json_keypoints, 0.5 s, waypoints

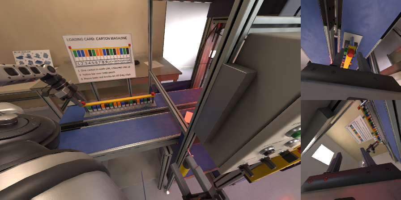R 252 43 1055, 47 84 26, -24 40 -88, 57. L 244 651 997, 28 -25 -93, 65 76 0, 40. Base. Head 36 38. Camera 110 51 1373, 64 46 -61, 59 -81 0
{"right": {"points": [195.9, -57.9, 1023.9, 261.6, 27.9, 1088.7, 243.0, 58.9, 1020.7]}, "left": {"points": [209.6, 680.4, 1108.1, 263.3, 673.8, 996.8, 223.8, 628.0, 996.9]}, "base": [0.0, 0.0, 0.000], "head": [0.628, 0.662]}

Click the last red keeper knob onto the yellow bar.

{"right": {"points": [195.9, -57.9, 1023.7, 261.6, 27.9, 1088.5, 243.0, 58.9, 1020.5]}, "left": {"points": [199.2, 678.6, 1146.8, 253.0, 672.0, 1035.5, 213.4, 626.2, 1035.6]}, "base": [0.1, 0.0, 0.000], "head": [0.626, 0.662]}
